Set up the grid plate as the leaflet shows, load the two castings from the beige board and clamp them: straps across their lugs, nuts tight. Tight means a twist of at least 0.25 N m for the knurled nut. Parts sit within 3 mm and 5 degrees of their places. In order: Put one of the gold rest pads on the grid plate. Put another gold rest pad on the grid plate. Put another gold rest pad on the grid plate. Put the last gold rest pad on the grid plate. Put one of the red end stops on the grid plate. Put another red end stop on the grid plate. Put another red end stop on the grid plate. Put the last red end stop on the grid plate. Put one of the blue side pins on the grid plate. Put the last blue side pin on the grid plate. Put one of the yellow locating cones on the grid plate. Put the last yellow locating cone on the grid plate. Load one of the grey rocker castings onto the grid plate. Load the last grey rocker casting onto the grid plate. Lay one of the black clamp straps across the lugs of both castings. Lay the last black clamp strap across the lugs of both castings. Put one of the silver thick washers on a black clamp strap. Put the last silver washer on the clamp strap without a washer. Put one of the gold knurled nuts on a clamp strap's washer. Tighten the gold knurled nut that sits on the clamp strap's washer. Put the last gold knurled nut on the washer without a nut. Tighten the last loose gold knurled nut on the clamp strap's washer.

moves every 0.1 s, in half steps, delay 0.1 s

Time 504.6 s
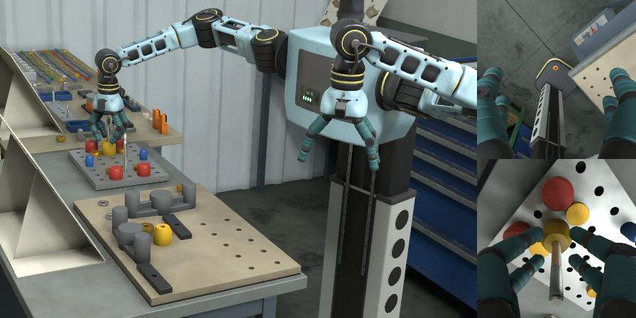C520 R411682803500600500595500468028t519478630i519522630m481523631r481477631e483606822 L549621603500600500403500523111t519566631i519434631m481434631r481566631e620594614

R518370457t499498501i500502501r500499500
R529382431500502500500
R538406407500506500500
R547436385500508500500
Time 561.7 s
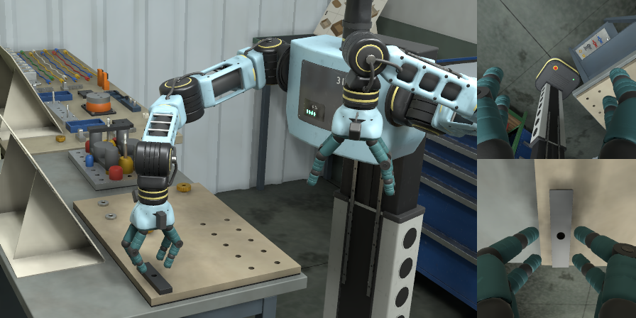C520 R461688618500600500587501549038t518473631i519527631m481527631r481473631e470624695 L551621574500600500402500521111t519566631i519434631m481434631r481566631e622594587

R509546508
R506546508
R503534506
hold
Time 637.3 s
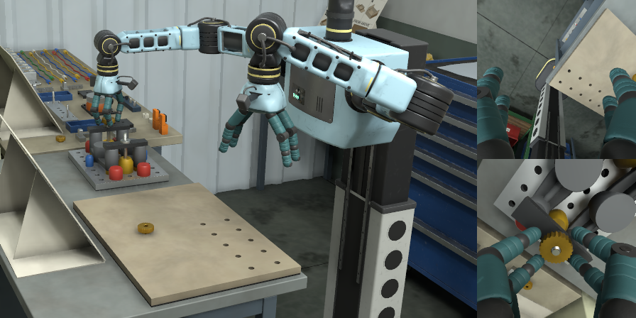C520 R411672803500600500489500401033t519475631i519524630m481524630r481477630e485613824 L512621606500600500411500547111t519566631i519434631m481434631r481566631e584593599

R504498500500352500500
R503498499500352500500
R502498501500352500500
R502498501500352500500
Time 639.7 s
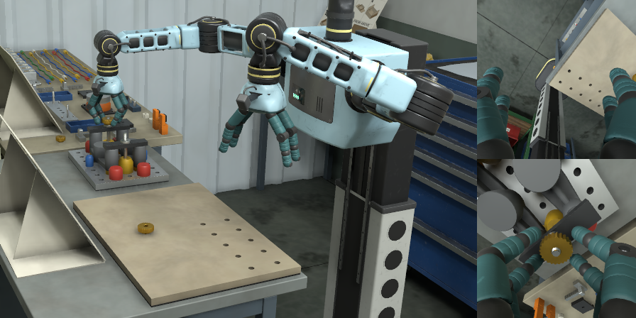C520 R411672803500600501400500508032t519476631i519524631m481524631r481476631e484612823 L512621606500600500411500547111t519566631i519434631m481434631r481566631e584593599

hold
hold
hold
hold
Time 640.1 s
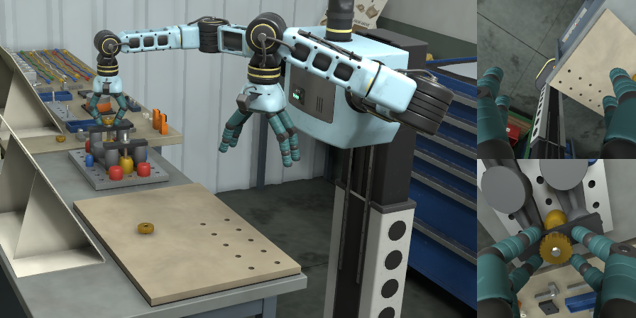C520 R411672803500600501401500489032t519476631i519524631m481524631r481476631e484612823 L512621606500600500411500547111t519566631i519434631m481434631r481566631e584593599

R502498501500502500500t500506500i500493500m500494500r500507500
Rt500512500i500487500m500488500r500513500
Rt500509500i500491500m500491500r500509500
R503498499500506500500t500504499i500493498m500493498r500507498
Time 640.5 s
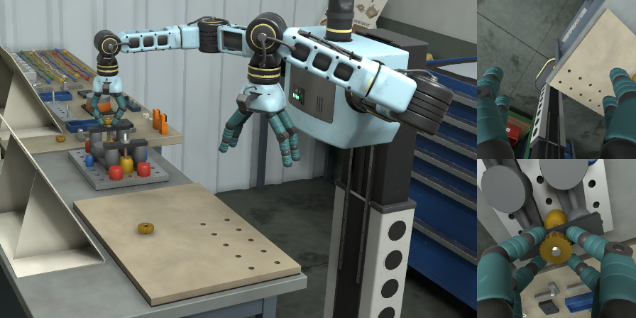C520 R411672803500600501400500490018t519483632i519517632m481517632r481483632e484612823 L512621606500600500411500547111t519566631i519434631m481434631r481566631e584593599

R503500499500522500500t500508496i500486493m500486494r500515493
R503500499500546500500t500510495i500483492m500484492r500516492
R503498499500580500500i500485493m500485493
R503496499499612502500m500487494
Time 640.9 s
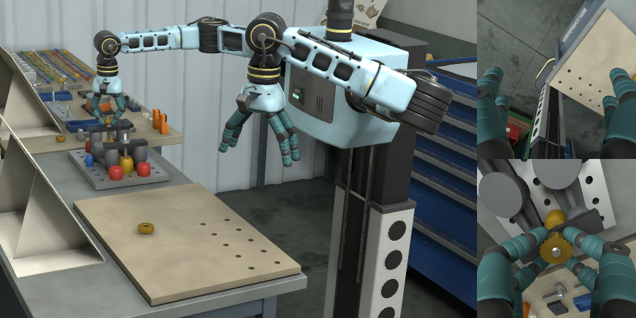C520 R411673803501600501400501510014t519485630i519515630m481514630r481485631e484612823 L512621606500600500411500547111t519566631i519434631m481434631r481566631e584593599

R503496499499632502500i500485493m500486494r500516493
R503496499499642502500t499510496i500483492m500484493r500518492
R503496499500646500500t499511495i500481491m500481491r500520490
R503496499500648500500t499512495i500480490m500480491r500521490
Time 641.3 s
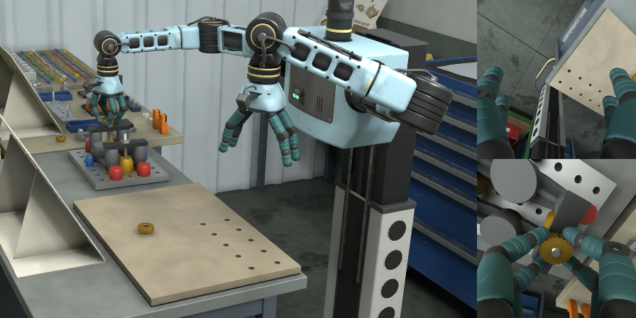C520 R411673803500600500425500566014t519485630i519514630m481514630r481485630e485612823 L512621606500600500411500547111t519566631i519434631m481434631r481566631e584593599

R503496499500648500500
R503496499500648500500
R503496499500648500500
R501496498500648500500
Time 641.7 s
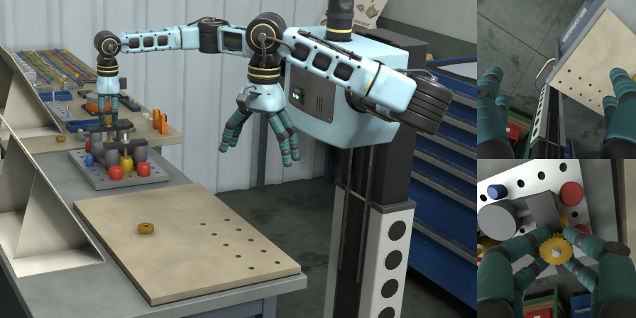C520 R411673803501600499504500600013t519485630i519514630m481514630r481485630e484613823 L512621606500600500411500547111t519566631i519434631m481434631r481566631e584593599

R501496498500648500500
R501496498502648501500
R501496498502648501500
R501496498502646501500
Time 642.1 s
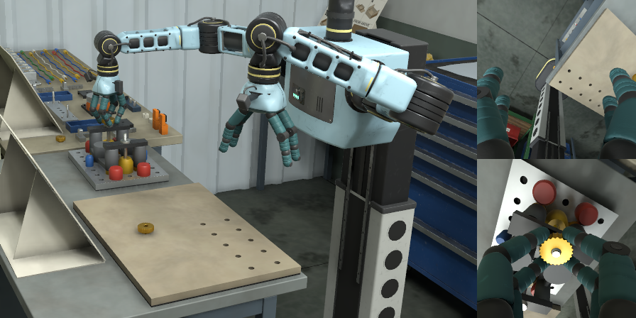C520 R411673803501600500574500567013t519485630i519514630m481514630r481485630e485613823 L512621606500600500411500547111t519566631i519434631m481434631r481566631e584593599

R501496498499646502500
R501496498499648502500
R502496501499648502500
R502496501500648500500
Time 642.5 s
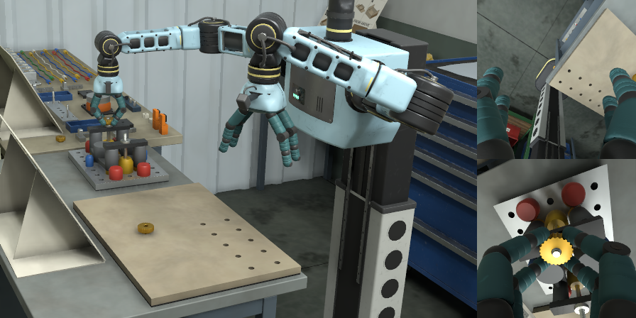C520 R411673803500600499600500496013t519485630i519514630m481514630r481486630e485613824 L512621606500600500411500547111t519566631i519434631m481434631r481566631e584593599

R502496501500648500500
R500496500500648500500
R501496498500648500500e498498499
R503496499500650500500
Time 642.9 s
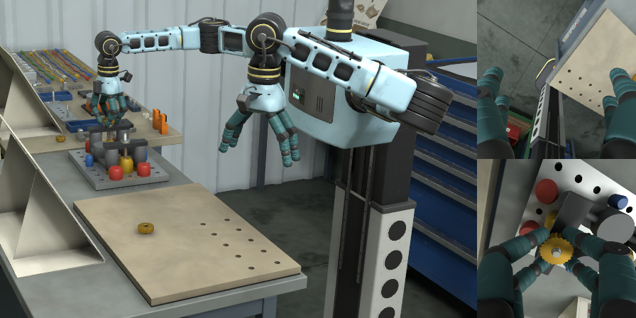C520 R411673803500600500568500426013t519485630i519514630m481515630r481486630e485613824 L512621606500600500411500547111t519566631i519434631m481434631r481566631e584593599

R503496499500650500500
R503496499500650500500
R503496499500650500500
R502496501500644500500
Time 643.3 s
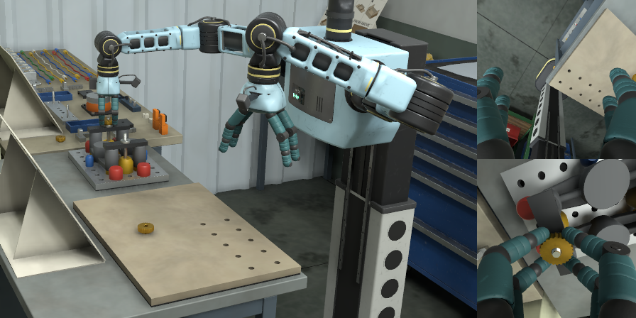C520 R411673803500600500496500400013t518485630i519513630m481515630r481487630e485613824 L512621606500600500411500547111t519566631i519434631m481434631r481566631e584593599

R502496501500608500500
hold
Ri500482492m500479490r500518492
hold
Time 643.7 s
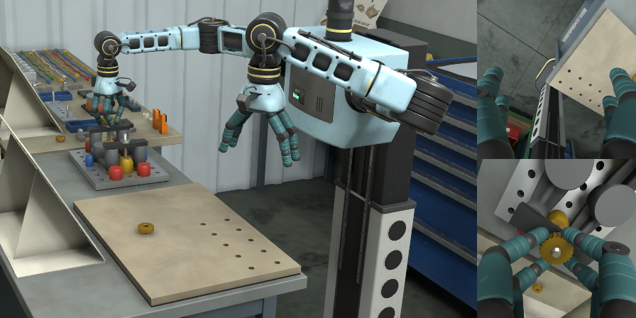C520 R411673803500600501455501411013t518484630i519513630m481514630r481487630e485613823 L512621606500600500411500547111t519566631i519434631m481434631r481566631e584593599

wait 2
Rt500510496i500486494m500484493r500513494
Rt500503499i500495498m500495498r500504498
R503496499500506500500t500499500i500501500m500501500r500499500
R503492499t500497500i500503500m500503500r500497500
R503476499t500496500i500504500m500505500r500495500
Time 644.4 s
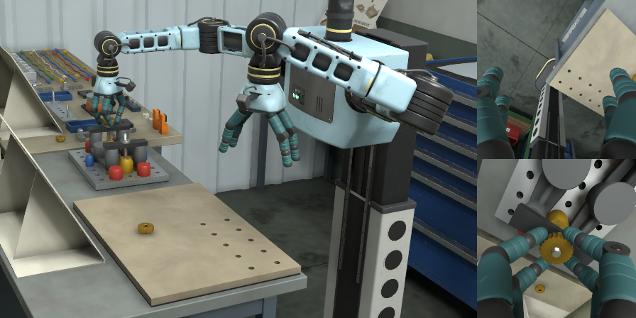C520 R411673803500600500453500412019t519482630i519517631m481516630r481486630e484613823 L512621606500600500411500547111t519566631i519434631m481434631r481566631e584593599

R507456492500506500500t500493500i500508500m500509500r500489500
R515438467t500492501i500508500m500507501r500488501
R524434436500500500500t500497501r500492501
R533448402500488500500i500502500r500498500
